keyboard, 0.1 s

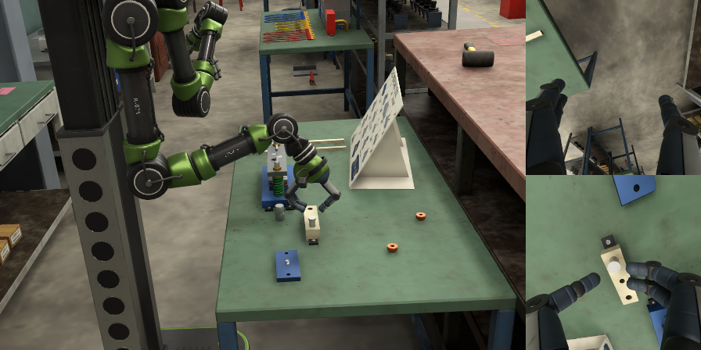R 80 742 1391, -1 100 0, -96 -1 27, 32, tips 0 -25 130, 12 24 131, -12 24 131. L -269 567 2188, -6 99 15, -91 -12 40, 126, tips 0 75 145, 12 -74 147, -12 -74 147. Base. Camera 822, -3 41 91, 100 6 0

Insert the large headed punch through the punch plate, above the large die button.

R> f9 x1
